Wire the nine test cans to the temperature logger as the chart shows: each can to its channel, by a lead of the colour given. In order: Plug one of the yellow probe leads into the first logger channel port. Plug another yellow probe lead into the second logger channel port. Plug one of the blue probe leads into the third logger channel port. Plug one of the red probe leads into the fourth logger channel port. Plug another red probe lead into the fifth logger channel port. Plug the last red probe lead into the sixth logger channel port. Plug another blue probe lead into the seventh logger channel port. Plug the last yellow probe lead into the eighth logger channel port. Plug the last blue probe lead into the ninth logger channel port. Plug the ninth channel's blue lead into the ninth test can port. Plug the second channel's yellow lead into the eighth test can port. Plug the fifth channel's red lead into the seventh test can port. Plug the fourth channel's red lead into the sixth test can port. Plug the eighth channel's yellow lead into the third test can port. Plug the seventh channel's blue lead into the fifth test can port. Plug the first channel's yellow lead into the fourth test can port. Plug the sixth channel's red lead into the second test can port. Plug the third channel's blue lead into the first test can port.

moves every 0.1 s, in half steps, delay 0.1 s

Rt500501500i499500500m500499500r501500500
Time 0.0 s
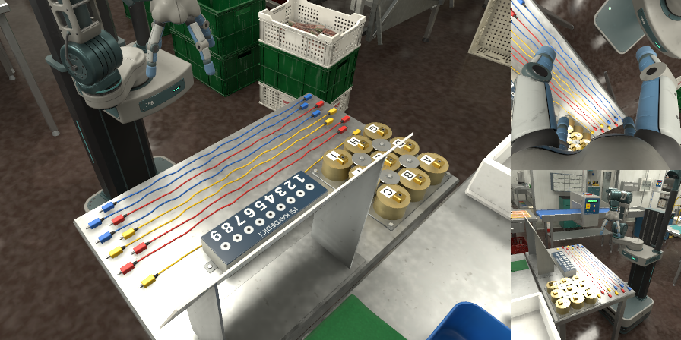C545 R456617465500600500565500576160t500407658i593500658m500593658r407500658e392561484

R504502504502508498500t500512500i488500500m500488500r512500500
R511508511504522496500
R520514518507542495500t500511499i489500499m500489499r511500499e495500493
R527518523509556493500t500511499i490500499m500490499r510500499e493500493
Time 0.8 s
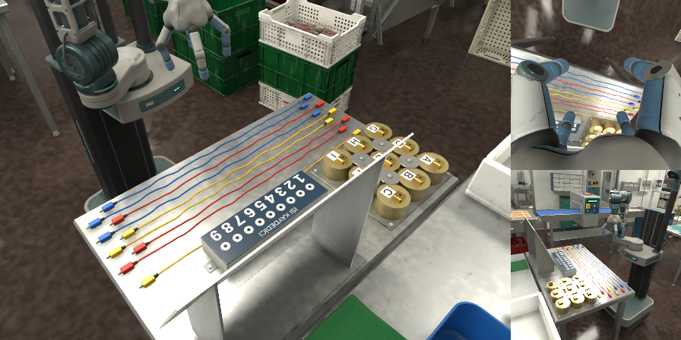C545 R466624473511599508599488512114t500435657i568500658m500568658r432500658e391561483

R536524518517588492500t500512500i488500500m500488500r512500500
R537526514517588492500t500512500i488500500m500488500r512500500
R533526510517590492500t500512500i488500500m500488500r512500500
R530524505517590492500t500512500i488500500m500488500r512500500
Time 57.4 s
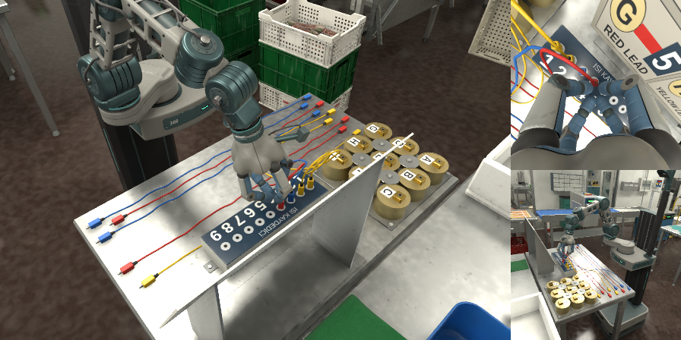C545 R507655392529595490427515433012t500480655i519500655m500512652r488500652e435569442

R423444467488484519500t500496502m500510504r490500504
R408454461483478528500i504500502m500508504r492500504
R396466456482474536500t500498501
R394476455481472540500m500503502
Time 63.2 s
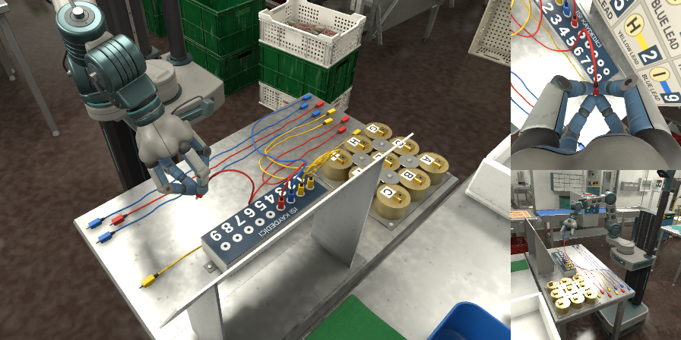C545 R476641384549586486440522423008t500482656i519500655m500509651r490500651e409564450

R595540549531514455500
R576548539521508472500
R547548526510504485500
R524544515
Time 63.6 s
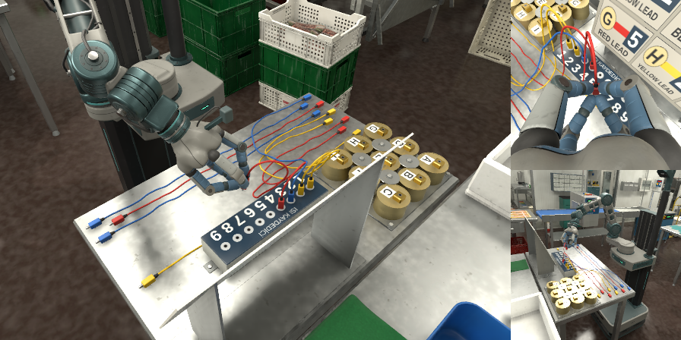C545 R492650392566575495442546433008t500482656i519500655m500509651r490500651e413567444

R509526507
R502510502t500508496i485499492m500495497r505500497
Rt500504499i492499497m500501501r499500501
Rt500503499i494499498m500503502r497500502
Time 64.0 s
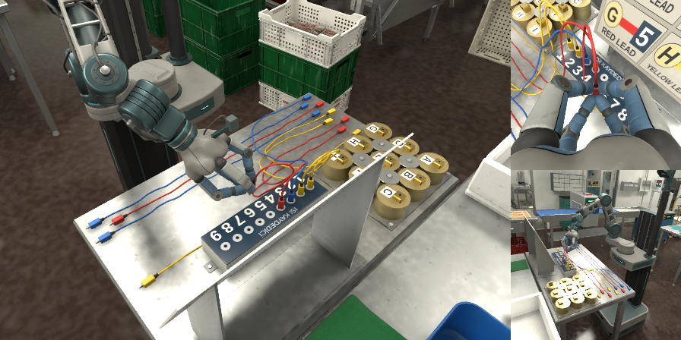C545 R493653393567574494442547433010t500481656i519500656m500510652r489500652e414567443

R502502498
R515506492i493499497
R528510485
R543520477
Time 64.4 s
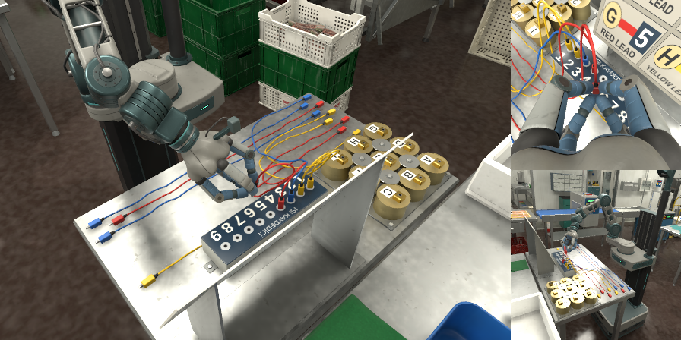C545 R496654392567574495442547433012t500481656i520500656m500512653r487500653e416568441

R549526474
R541532479
R524532487500500500500t500505498i491499496m500498499r502500499
R509524495t500507497i488499494m500496498r504500498
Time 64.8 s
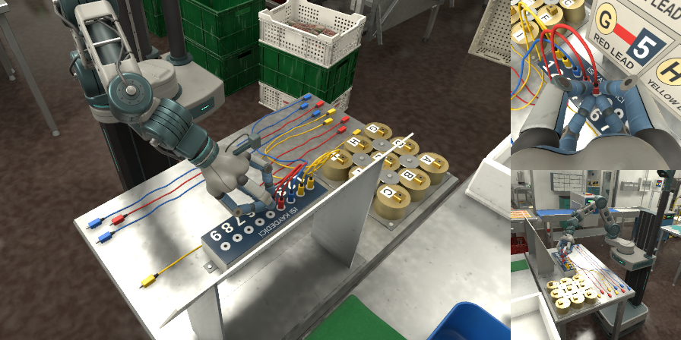C545 R504661387566575495442547433012t500481656i520500656m500512653r487500653e424572434

R502516498t500504498i493499496m500501500r499500500
R500512500m500501500r499500500
R500510500i493499497
R500508500i492499497m500499500r501500500
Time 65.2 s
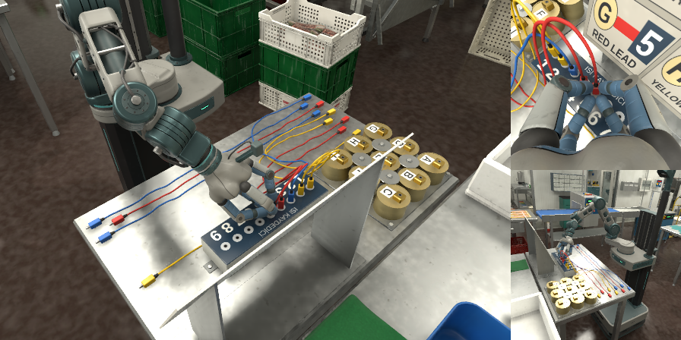C545 R505663387567574495443547433013t500481656i519500656m500513653r487500653e425573432

R498506500500500504500t500506497i490499495m500497498r503500498
R496504502502500516500t500508496i488499494m500495497r505500497
R494504503503500529500t500509496i485499493m500493496r507500496
R496502502504500537500t500510496i484499492m500492496r508500496
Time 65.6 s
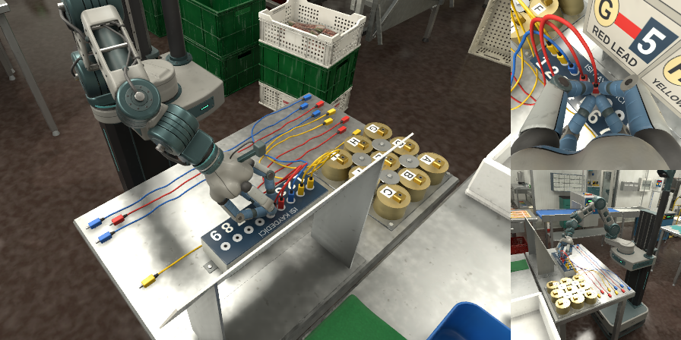C545 R504663387559581496438542433010t500481656i519500655m500510652r489500652e427572434

R498500500503500541500t500511495i482499491m500491495r509500495
R500502500503500545500i482499490
R500504500503502543500i482499490e548508500
R500504500501502528500i483499491
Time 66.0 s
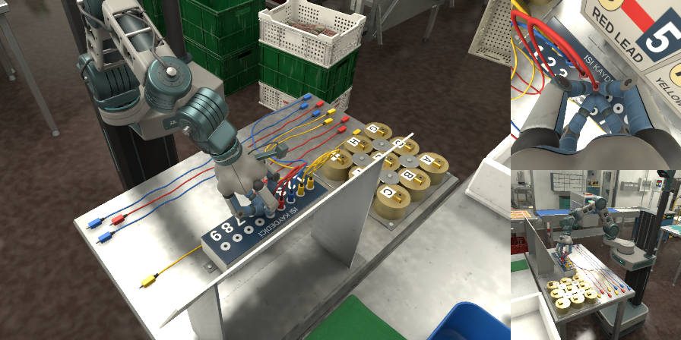C545 R503663387534594497429524434009t500482656i518500655m500509651r490500652e435572435

hold
hold
hold
R500510500t500518490i474499484m500483489r517500489
R498514500t500521487i470499480m500479485r521500485
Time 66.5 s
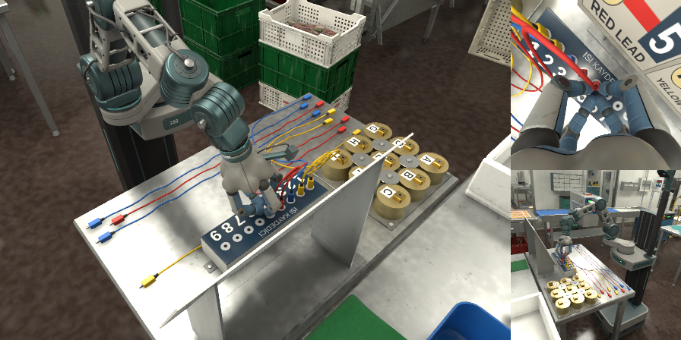C545 R503663387530595497428521434009t500482656i518500655m500509651r490500651e437572435

R498518502502500502500i470499480
R498522502t500520488i470499480m500480485
R498524500i470499480
R500522500
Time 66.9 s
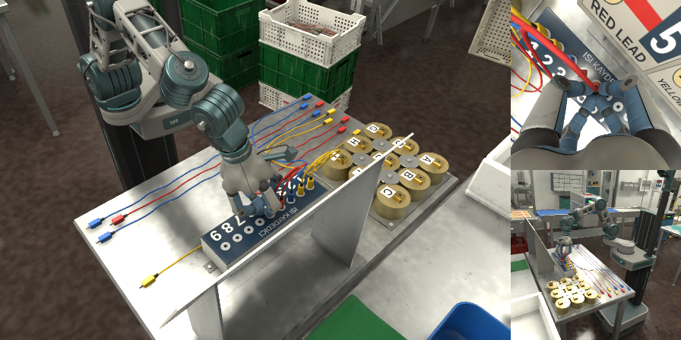C545 R503665387530595497428521434006t500483655i517500654m500508651r491500651e437573434

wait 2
R500514502t500510495i484500491m500489493r511500493
R500510502t500500501i501500500m500500501r499500500
R500508502t500498500i502500500m500502500r498500500
R500506500
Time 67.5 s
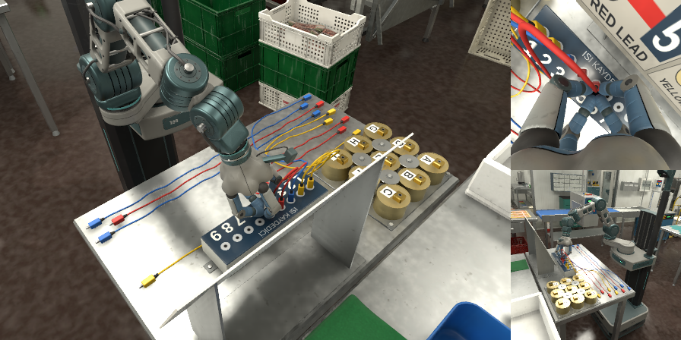C545 R503665387530595497428521434010t500481656i519500655m500510652r489500652e437573434

R502504500
hold
R502500500
hold
R502498500
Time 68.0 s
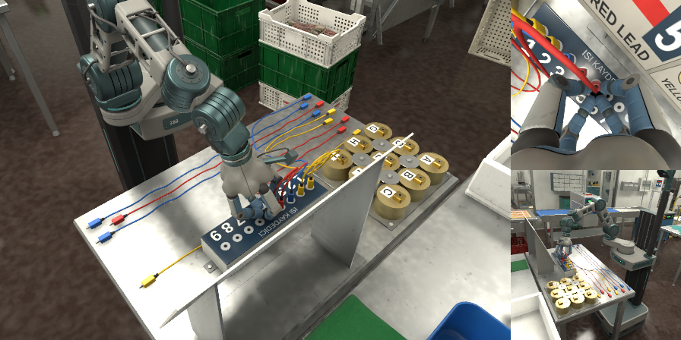C545 R503665387529596498427521434012t500480655i521500655m500511652r488500652e438573434

R500494500
R500484500i498500499
R500472500
R494456501i497500499
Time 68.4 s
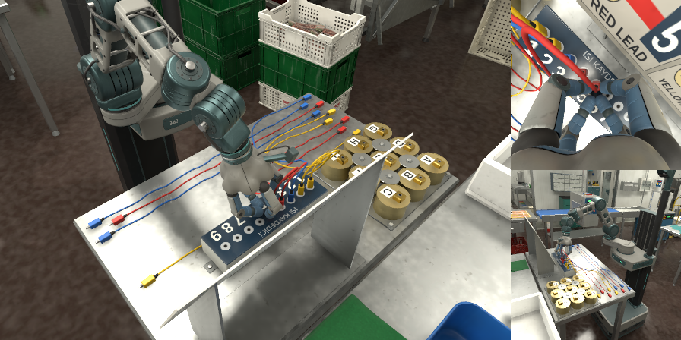C545 R503662387529596498428520434013t500479655i521500655m500511652r488500652e437572435

R484446500
R462442502497496506500t500499501i501500501m500507502r495500502
R437440503493490511500t500497502i504500502m500510504r491500504
R413446504486482518500t500496502i505500503m500510505r490500505
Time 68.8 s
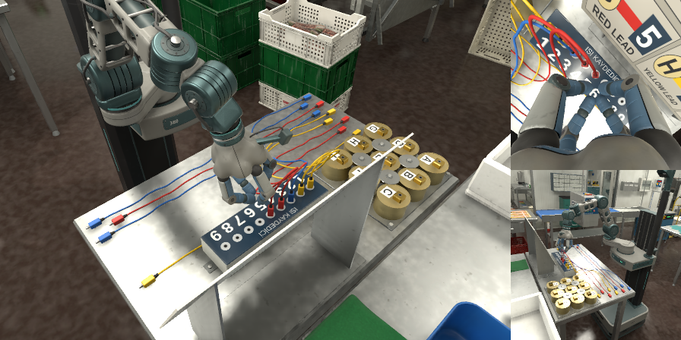C545 R495650387526596496429516431018t500479656i520500655m500516653r484500653e431568440

R397456506481476528500i505500502m500508503
R389468505480472536500m500505502r495500502
R387478505479470540500
R384486507481468542500m500502501
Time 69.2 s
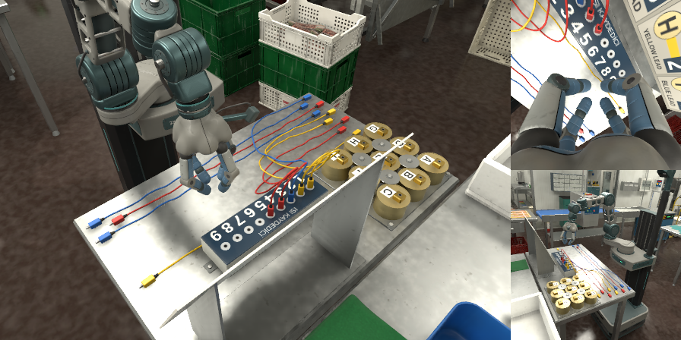C545 R472643388506599485443491418029t500476657i524500657m500524657r476500657e422563451

R384494509483468544500
R386502507485468547500t500499500
R388510507486470549500
R390520507488472549500
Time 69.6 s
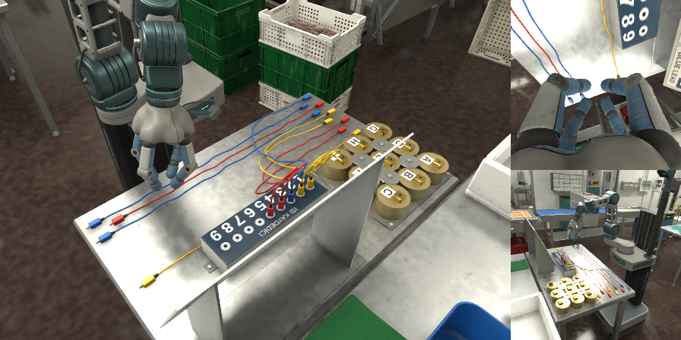C545 R448643389482594472470468410030t500475657i525500657m500525657r476500657e417561458

R393530506490472547500
R399546506495474546500
R407560505497478542500
R431570504497486530500
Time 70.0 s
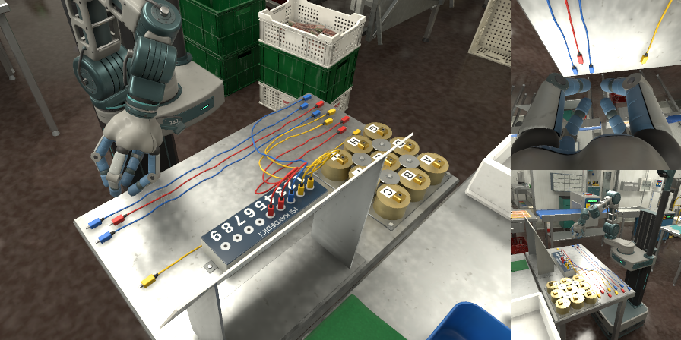C545 R426651390460584463498459409031t500475657i525500657m500525657r476500657e416561459

R453572505498494516500
R473562503499498508500e519514478
R488546501e514516482
R498526502e509508491
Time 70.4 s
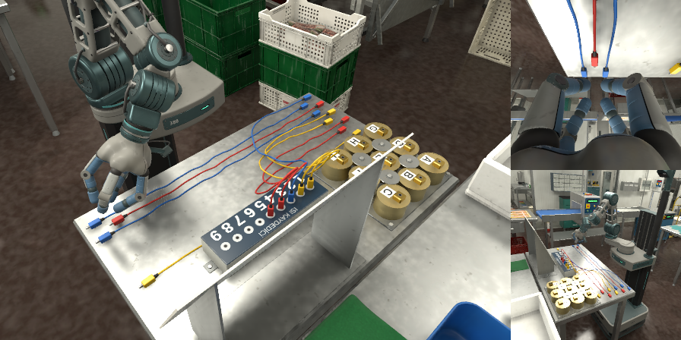C545 R419664391454580461504458409031t500475657i525500657m500525657r476500657e420564454

Re502500498
hold
hold
R502516502
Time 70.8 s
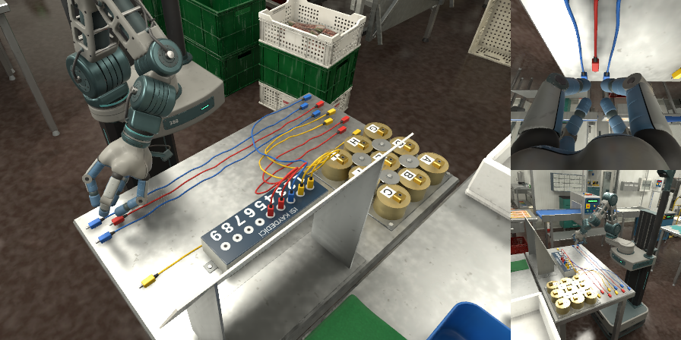C545 R419665391455580461504458409031t500475657i525500657m500525657r476500657e421564454

R505532505
R505538505
R505536507500500498500
R504530504
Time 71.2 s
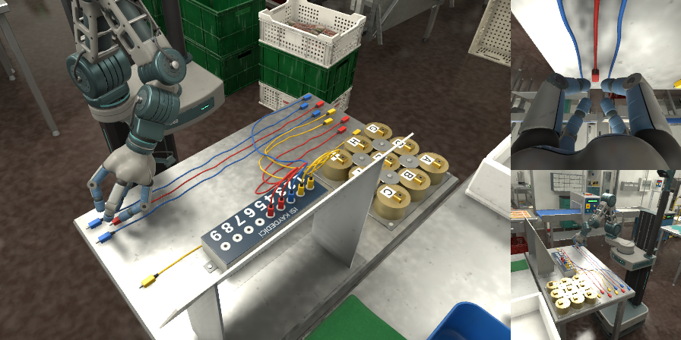C545 R420673392455580461504458409031t500475657i525500657m500525657r476500657e425566451

R504524502
R502516500
R500508500t500505500i495500500m500495500r505500500
R500508500t500510501i490500501m500489500r511500500
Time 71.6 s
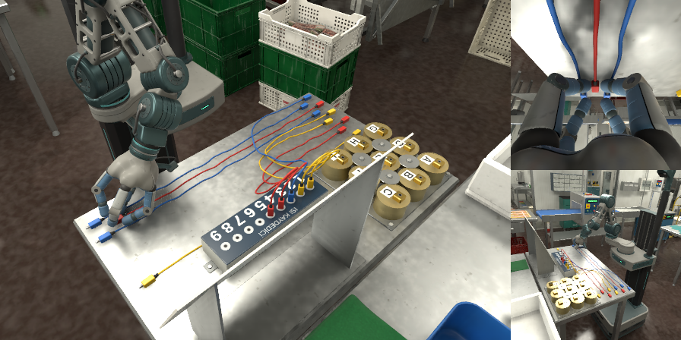C545 R421676392455580461504458409027t500477656i523500656m500524657r476500657e427567450

Rt500510501i490500501m500488500r511500500
Rt500499499i499500499m500498498r502500498
Rt500504495i491500493m500493494r506500494
Rt500509492i483500488m500487490r513500490
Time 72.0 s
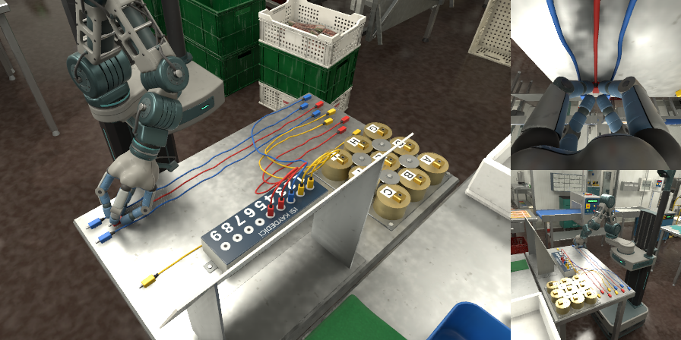C545 R421676392455580461504458410015t500481657i519500657m500515655r485500655e427567449

Rt500511494i482500490m500486491r514500491
Rt500510495i483500491r510500494
Ri484500491
R498502500m500492495
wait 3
R500500500
R500496500
R498488500t500507497i487500493m500495497r505500497
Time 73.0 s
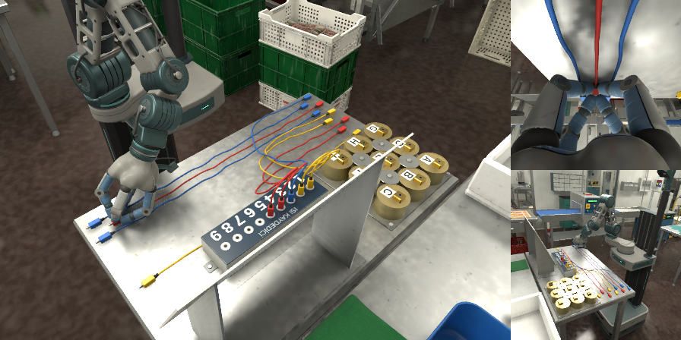C545 R421676392455580461504458409009t500481655i518500655m500510652r490500652e427567449

R498476500t500503499i494499497m500501501r499500501
R500458500t500502500i496499498m500503502r497500502
R504442498500502498500i495499498
R510422499500504486500t500503498i494499497m500500499r500500499
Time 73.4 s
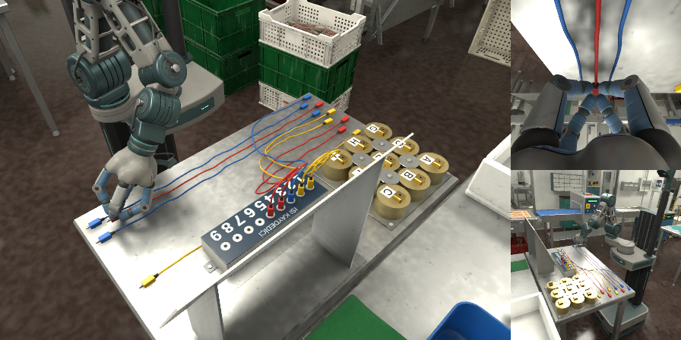C545 R421670392456580461504458409013t500480656i519500656m500512653r488500653e422564454

R518410498499510472500t500506497i491499496m500497498r503500498
R532404498502516452500t500507497i489499495m500495497r505500497
R553408494503522438500t500508496i487499493m500493496r507500496
R571422492508526430500t500509495i485499492m500492495r508500495
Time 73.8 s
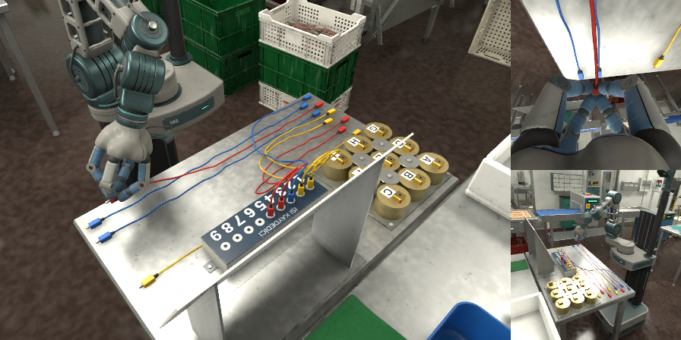C545 R427651392475590464485460410011t500481656i519500656m500511652r489500652e404561466

R586440490512528429500t500510495i483499491m500491495r509500495
R596460489518528430500i484499491e480502500
R600476491522526430500i484499491
R603490494528526431500i484499491
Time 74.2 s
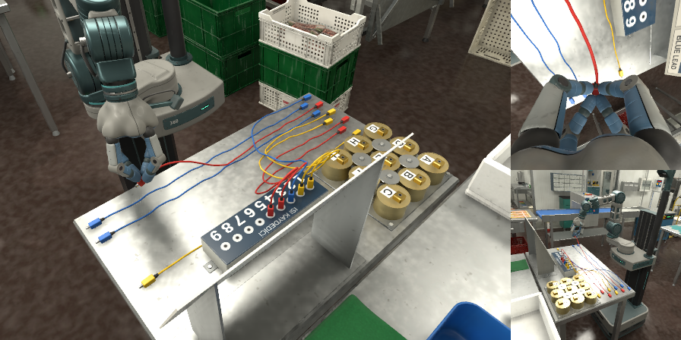C545 R446640390515595474452484414009t500481655i518500655m500510652r490500651e400561466

R614502491534526431500
R620518492538524434500i484499492
R618530494537520438500
R605540494529514455500i484499492
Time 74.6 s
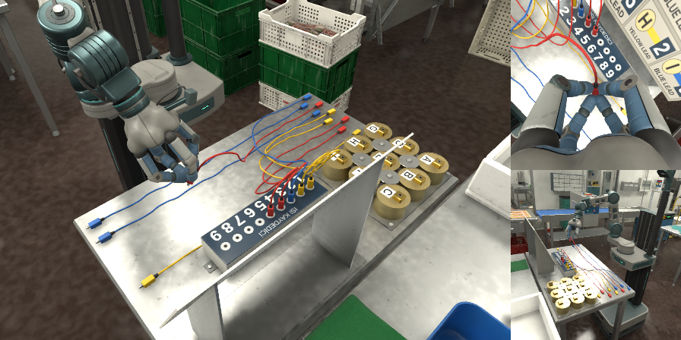C545 R471642389553584489440528425009t500481655i518500655m500510652r490500651e405564451

R583546496519508472500i484499491
R555548498510504485500i484499491
R526544499i484499491
R510528501i484499491
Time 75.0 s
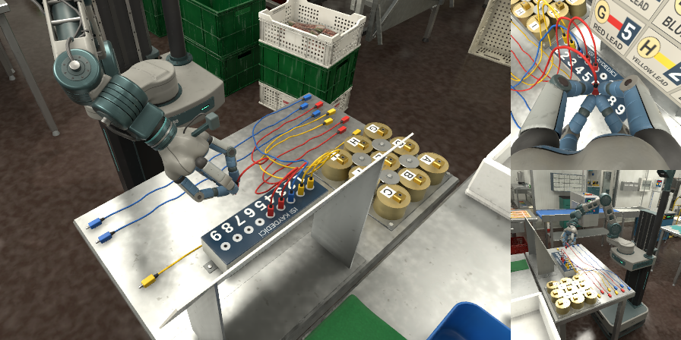C545 R486650388567574495443547433009t500481655i518500655m500510652r490500651e411568441

Rt500507497i487498494m500495497r505500497
Rt500503499i494498498m500501501r499500501
Rt500502500i496498499m500503502r497500502
Rt500502499i496498498
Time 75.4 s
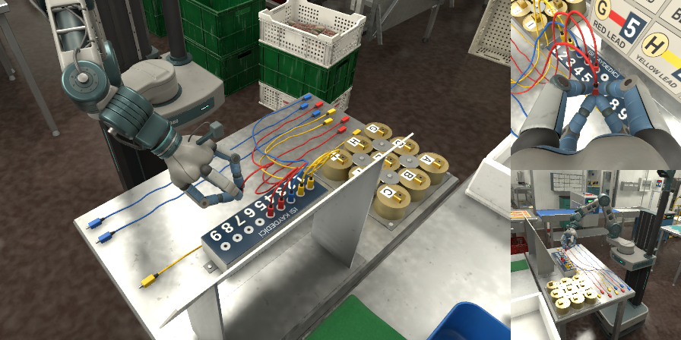C545 R487653388567574495443548433011t500480656i519500656m500511653r489500652e411568440

R502500498i495498497m500501500
R511504493t500505498i493498497m500499499r501500499
R521508488i493498498r502500500
R532514484500500498500i493498498
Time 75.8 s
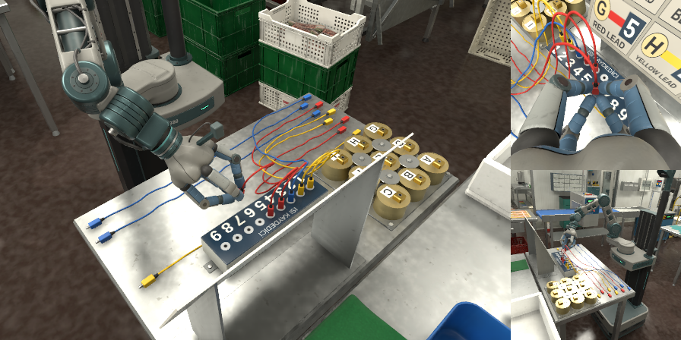C545 R488653387567574495443548433013t500480656i519500656m500512653r487500653e413569439

R537518480i493498497m500499500r501500500
R537524478i493498497
R536526482500500498500i493498497
R526526487i493498497
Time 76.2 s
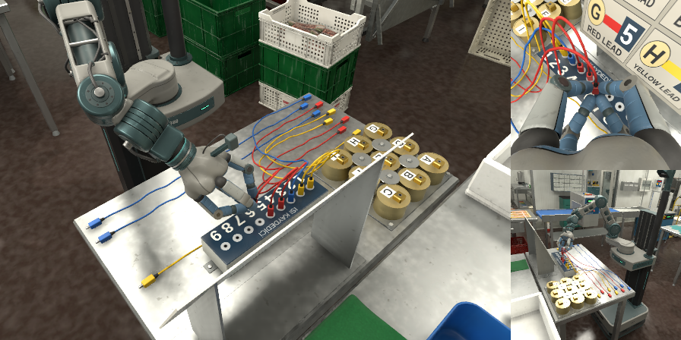C545 R496658383568573496443548433013t500480656i519500656m500512653r488500654e419573432

R515524492i493498497e510518485
R507520495i493498497
R502516500i493498497
R500510500i493498497
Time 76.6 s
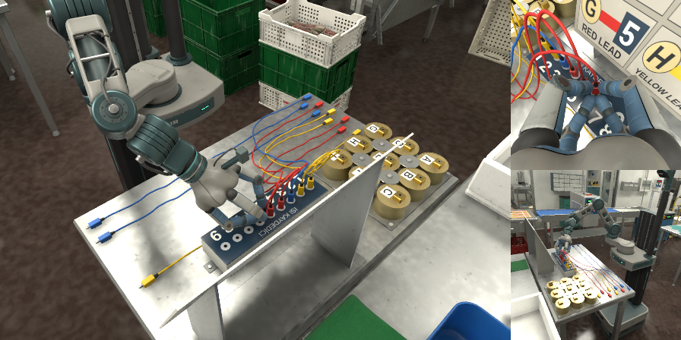C545 R499662381568573496444549433013t500480656i519500656m500512653r488500654e420576430

R500508502i493498497
R498508500t500506498i490497495m500497498r503500498
R500508500500500504500t500507497i488497494m500495497r505500497
R496506502502500516500t500508496i486497493m500493496r507500496
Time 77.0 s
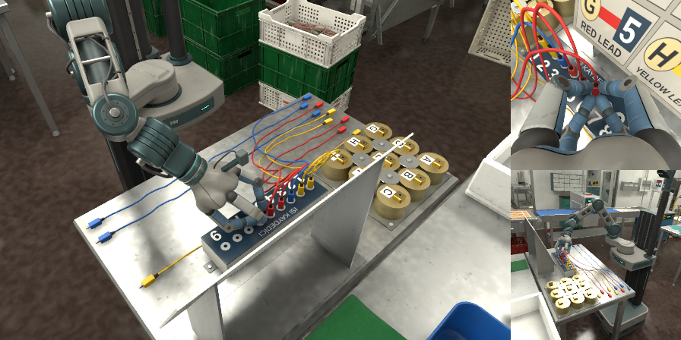C545 R499663381569573495444549433012t500480656i519500656m500512653r488500653e421576429

R496504504502500530500t499510496i485497492m500491496r508500496
R496504502503500541500t499511495i482497491m500490495r510500495
R498502502503500545500t499512495i482497490m500490494r510500494
R498504500505500547500i482497490m500490494
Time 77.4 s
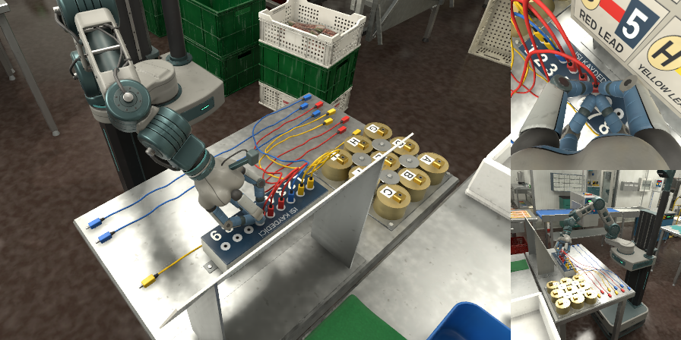C545 R498663382552585496435537433009t500481656i518500656m500510652r490500652e427573432

R500504500503500543500t499511495i482497490
R500506500503502529500i482497490
Ri483497490
Ri483497491
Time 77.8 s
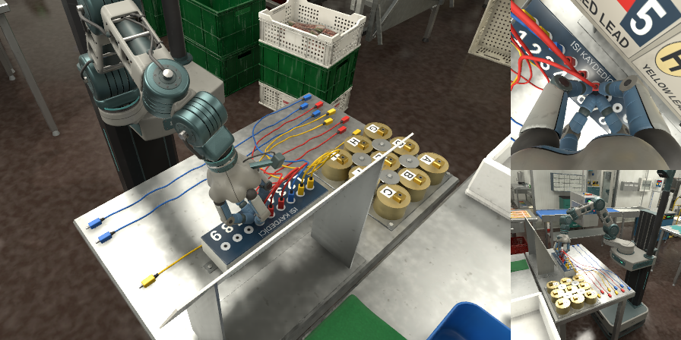C545 R498663382531595498428522434009t500481656i518500655m500510652r490500652e434573432

Rt499511494i483497491
Rt499511494i483497491
Rt499514492i479497488m500486491r514500491
R496506502t499520488i470497480m500478484r522500484
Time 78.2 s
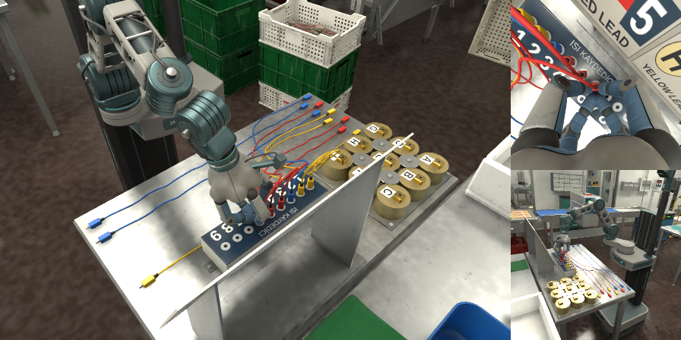C545 R498663382531595498428522434009t500481656i518500655m500509652r490500652e434573432

R494508501t499521488i469497479m500477483r523500483
R494510501t499520488i469497479
R496514502t499520489i469497480
R496518500t499520489i469497480
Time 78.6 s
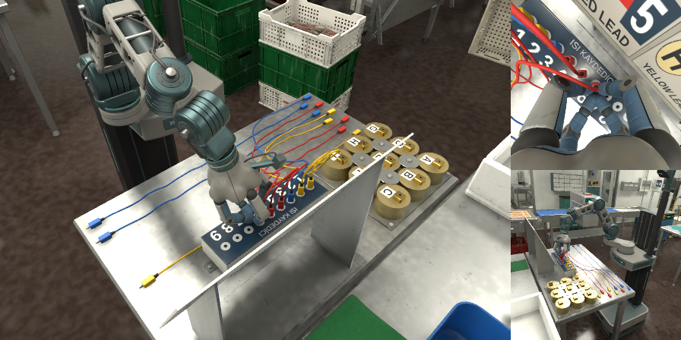C545 R497664382531595498428522434007t500482655i517500655m500509652r491500652e434573432

R496520500502500504500t499520489i469497480
R496522502t499520489i470497480
R498522502t499520489i470497480
Rt499520489i470497480
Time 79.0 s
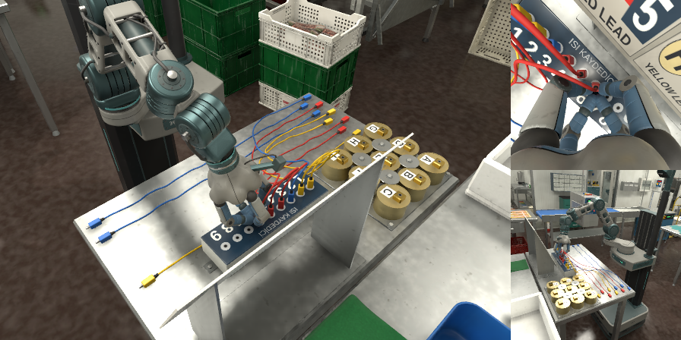C545 R497665382531595497428522434007t500482655i517500655m500509652r491500652e434574432

Rt500521488i469500479
R498518500
hold
Rt500516491i476500485m500483488r517500488
R498514500t500506498i491500496m500494497r506500497
R498508500t500499500i501500500m500501500r499500500
Rt500497500i503500500m500503500r497500500
